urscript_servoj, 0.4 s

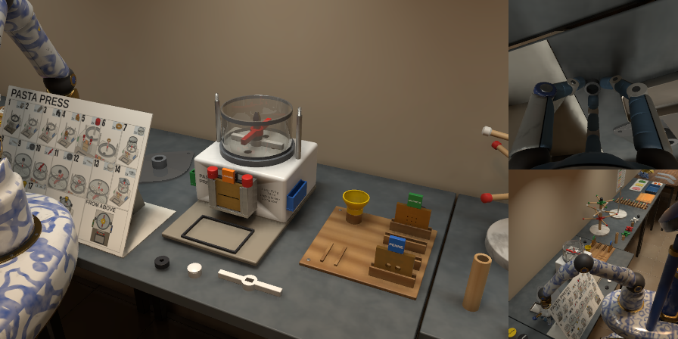R joints -24 52 -9 93 14 36 66, 539 150 14, 0 1 -100, 52 -86 -1, 26, tips 0 -22 146, 17 10 146, -17 10 146. Torso joints 571. Base. Camera -490 -583 654, 85 21 -48, 23 -97 -2
servoj([-0.4186, 0.9151, -0.1652, 1.6231, 0.2374, 0.6251, 1.1492])
rq_move(209)
set_thumb([0.000, -0.022, 0.146])
set_index([0.017, 0.010, 0.146])
set_middle([-0.017, 0.010, 0.146])
set_torso([0.571])
set_base([0.000, 0.000, 0.0000])

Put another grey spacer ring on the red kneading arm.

servoj([-0.4179, 0.9172, -0.1640, 1.6244, 0.2383, 0.6229, 1.1483])
rq_move(246)
set_thumb([0.000, -0.005, 0.139])
set_index([-0.003, -0.001, 0.135])
set_middle([0.003, -0.001, 0.135])
